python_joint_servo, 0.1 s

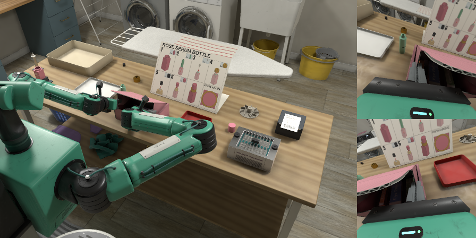R joints 95 34 -107 119 -157 79 105, 655 -105 110, 89 -1 -47, -4 -100 -7, 2. L joints 86 35 -96 118 20 -82 98, 656 100 109, 88 1 -47, 5 -100 8, 2. Torso joints 517. Base. Camera -312 -745 1045, 68 35 -65, 46 -89 -1
right.servo_j([1.663, 0.594, -1.870, 2.069, -2.743, 1.375, 1.832])
right.gripper.move(0.002)
left.servo_j([1.494, 0.608, -1.677, 2.061, 0.351, -1.435, 1.702])
left.gripper.move(0.002)
torso.move(0.517)
base.move(0.000, 0.000, 0.000)

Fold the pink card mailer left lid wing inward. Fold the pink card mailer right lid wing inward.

right.servo_j([1.664, 0.593, -1.870, 2.069, -2.741, 1.375, 1.831])
right.gripper.move(0.022)
left.servo_j([1.494, 0.610, -1.675, 2.060, 0.358, -1.432, 1.702])
left.gripper.move(0.000)
